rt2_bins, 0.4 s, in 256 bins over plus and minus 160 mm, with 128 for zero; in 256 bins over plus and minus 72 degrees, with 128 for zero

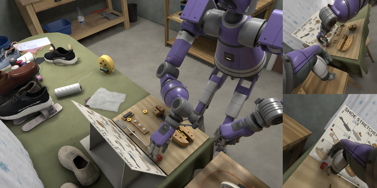R 649 15 803, 25 -3 -97, 96 -12 26, 38, tips 15 20 124, 24 73 125, 6 73 125, -10 40 66. L 471 213 871, 0 0 -100, -64 76 0, 42, tips 15 -18 124, 24 -75 126, 6 -75 125, -10 -40 66. Base. Camera 1008 325 1595, -50 -53 -68, -67 74 -8

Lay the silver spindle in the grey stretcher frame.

0 128 128 106 128 128 128 173 128 129 128 128 127 128 128 127 128 128 128 128 128 128 128 128 128 128 142 128 128 128 128 128 128 128 128 128 128 128 128 128 128 128
